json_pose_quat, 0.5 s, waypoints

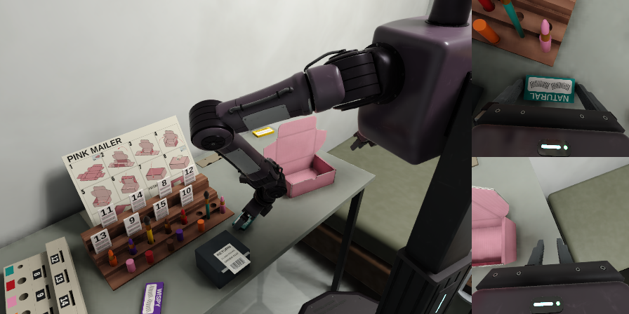R 400 -229 900, 53 -2 -85, -4 -100 0, 26. L 355 304 797, 43 24 -87, 49 -87 0, 110. Base. Camera -391 720 1606, 74 -38 -55, -46 -89 -1
{"right": {"position": [0.400, -0.229, 0.900], "rotation": [0.004, 0.961, -0.018, 0.274], "gripper": 0.026}, "left": {"position": [0.355, 0.304, 0.797], "rotation": [0.065, -0.935, -0.247, -0.245], "gripper": 0.110}, "base": [0.000, 0.000, 0.000]}

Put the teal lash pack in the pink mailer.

{"right": {"position": [0.400, -0.230, 0.900]}, "left": {"position": [0.354, 0.304, 0.797], "gripper": 0.106}}
